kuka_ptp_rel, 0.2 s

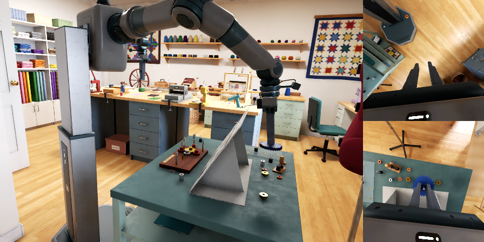R joints 54 97 -87 81 -87 53 48, 340 -829 186, 7 -13 -99, -89 -46 0, 17. L joints 117 56 -124 134 -87 72 -118, 440 278 339, 0 0 -100, 21 98 0, 31. Torso joints 924. Base. Camera -433 -1224 442, 63 74 -24, 77 -64 4

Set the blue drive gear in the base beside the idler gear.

R: PTP_REL {A1 2.33, A2 3.94, A3 3.58, A4 5.15, A5 -0.94, A6 5.38, A7 -2.04}
R: GRIP(0.0)
L: PTP_REL {A1 0.13, A2 0.01, A3 0.06, A4 -0.03, A5 0.19, A6 0.09, A7 -0.08}
SET_torso({t1 -1.2})
